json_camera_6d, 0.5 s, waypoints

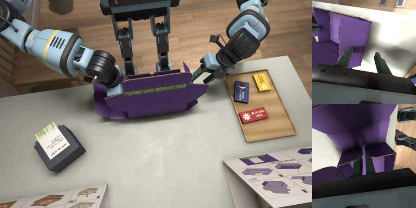R -122 -37 807, 19 36 91, -15 -91 39, 10. L 165 -92 794, -48 44 76, 87 9 49, 59. Base. Camera 784, -2 -42 -91
{"right": {"position": [-0.122, -0.037, 0.807], "rotation": [-0.970, 0.214, 0.118, -0.153, -0.909, 0.388], "gripper": 0.010}, "left": {"position": [0.165, -0.092, 0.794], "rotation": [-0.145, -0.893, 0.425, 0.865, 0.093, 0.492], "gripper": 0.059}, "base": [0.000, 0.000, 0.000]}

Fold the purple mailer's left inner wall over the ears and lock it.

{"right": {"position": [-0.123, -0.035, 0.814], "rotation": [-0.970, 0.213, 0.114, -0.155, -0.911, 0.382], "gripper": 0.011}, "left": {"position": [0.124, -0.079, 0.799], "rotation": [-0.147, -0.873, 0.466, 0.918, 0.054, 0.392], "gripper": 0.060}, "base": [0.000, 0.000, 0.000]}
